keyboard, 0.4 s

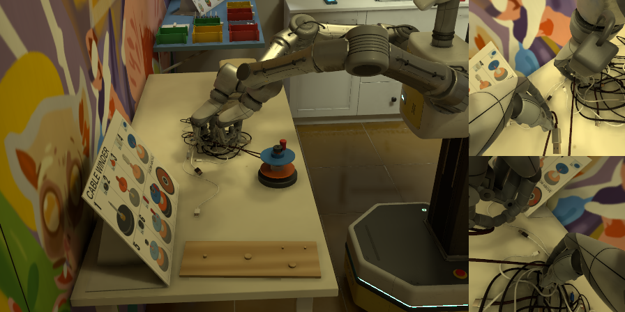R -119 801 1461, 0 100 0, -86 0 -50, 0, tips 19 47 122, 20 56 124, 7 48 68, -11 47 60. L -38 751 1361, -1 100 0, 99 1 11, 0, tips 19 -49 123, 19 -61 124, 7 -49 68, -11 -46 60. Base. Camera 838, -2 50 86, 100 3 0

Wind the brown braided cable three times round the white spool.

R> d1 f1 L> d71 f5 w52
